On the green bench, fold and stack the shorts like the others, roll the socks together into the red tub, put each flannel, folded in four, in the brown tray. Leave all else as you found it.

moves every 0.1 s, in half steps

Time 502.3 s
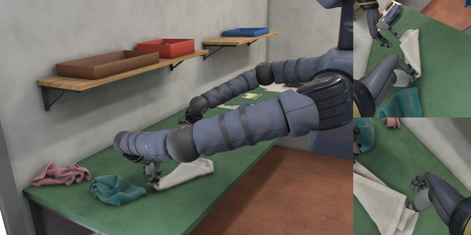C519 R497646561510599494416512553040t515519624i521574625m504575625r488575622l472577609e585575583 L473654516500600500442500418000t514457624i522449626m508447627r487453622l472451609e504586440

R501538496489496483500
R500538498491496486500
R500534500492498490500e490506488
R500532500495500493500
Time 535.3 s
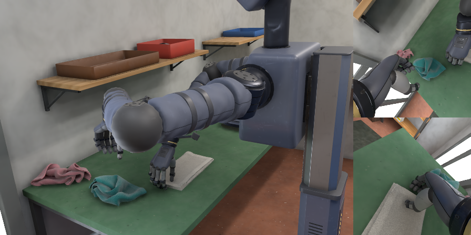C519 R485660526504600507449508415036t515522624i521573625m504572625r487571622l473573610e535575601 L448611492500600500552500415041t515481624i521425625m504425625r487425622l472422609e482557394

R505506507t503529492i499486497m500493498
R505506507t503531489i499483496m500491497r500497500l500497500
R503506505t504534483i499480493m500488496r500497500l500496500
R503504505t503524487i500483494m500490497r500495500l500495500
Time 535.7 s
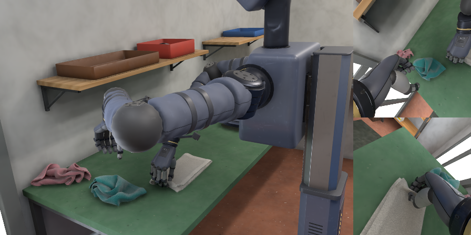C519 R485661528504600507449508415004t517544618i520563623m504563623r487566622l473568610e536575602 L448611492500600500552500415041t515481624i521425625m504425625r487425622l472422609e482557394

R503506505t503523488i500482494m500491498r500495500l500495500
R503506505t503523488i500481494m501491498r500496500l500496500
R505506507t503524487i499479493m501491498r500496500l500496500
R505508507t503525486i499478492m501490497r500496500l500497500
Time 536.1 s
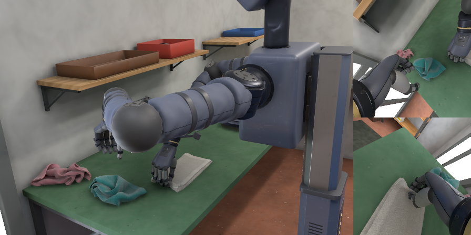C519 R486660528504600507449508415002t517545619i520564624m505562624r487561622l472563610e537575603 L448611492500600500552500415041t515481624i521425625m504425625r487425622l472422609e482557394

R505508507t503526485i499477492m500489497r500496500l500497500
R504510509t504527484i500476491m500489496l500497500
Rt504527484m500489496r500498500
R504508511t504528483i501475490m500489495r500498500l500498500
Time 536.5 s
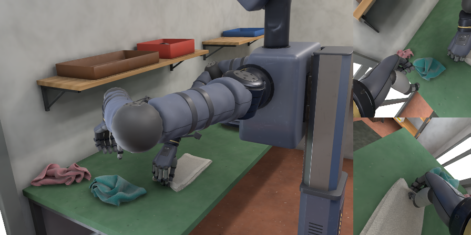C519 R486660529504600507449508414002t516545620i519564625m504561624r487558622l472560610e537575604 L448611492500600500552500415041t515481624i521425625m504425625r487425622l472422609e482557394

R504508511
R504508509m501488495r500498499l500499500
R503508507
Rt505529483i505475490l500499500
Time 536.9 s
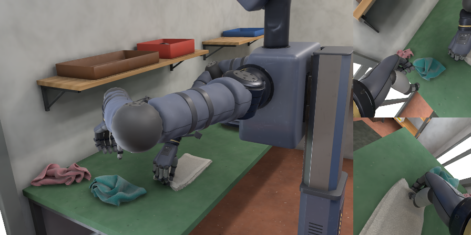C519 R487660530504600507449508414001t515545620i516563625m504560624r487557621l472559610e538575605 L448611492500600500552500415041t515481624i521425625m504425625r487425622l472422609e482557394

hold
Ri502474489r500499500
Rt502530482i494475490m500487495r500498500l500499500
hold
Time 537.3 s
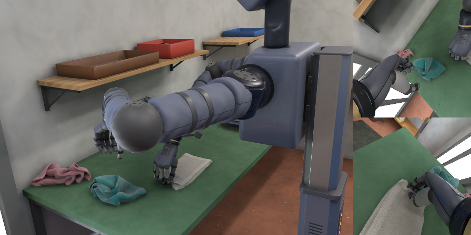C519 R487660530504600507449508415001t517545620i527561625m504561625r487556622l472557610e538575605 L448611492500600500552500415041t515481624i521425625m504425625r487425622l472422609e482557394

hold
Rt504531481m500485494r501498500l500498500
Rt504532481r501497500
Ri489481491
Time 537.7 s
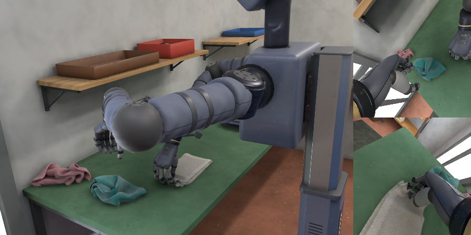C519 R487660530504600507449508415000t516545621i531557625m503560626r488554622l472556610e538575605 L448611492500600500552500415041t515481624i521425625m504425625r487425622l472422609e482557394

Rt505533480i489480491l500499500
Rm502485493l500499500
Ri491479490
Rt508531480i497475488r500499500
